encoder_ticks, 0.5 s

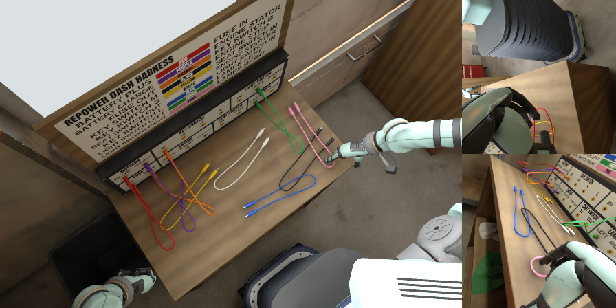R joints 35 103 -58 128 109 -22 -11, 357 -299 13, -11 13 -98, 74 67 1, 54, tips 13 -6 104, 13 84 106, 5 37 62. L joints 58 103 -51 117 138 -70 -96, 445 343 144, 60 3 -80, 52 74 42, 10, tips 14 -23 90, 14 -56 91, 5 -36 63. Torso joints 208. Base. Camera 302 155 1075, 25 -18 -95, -59 -81 0
2447,3215,1382,3505,3286,1795,1918,54,13,-6,104,13,84,106,5,37,62,2707,3216,1468,3375,3623,1254,959,10,14,-23,90,14,-56,91,5,-36,63,208,0,0,2048

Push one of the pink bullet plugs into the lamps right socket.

2435,3234,1385,3511,3326,1805,1872,53,13,-5,104,13,84,106,5,36,61,2707,3216,1468,3375,3623,1254,959,10,14,-23,90,14,-56,91,5,-37,63,208,0,0,2048
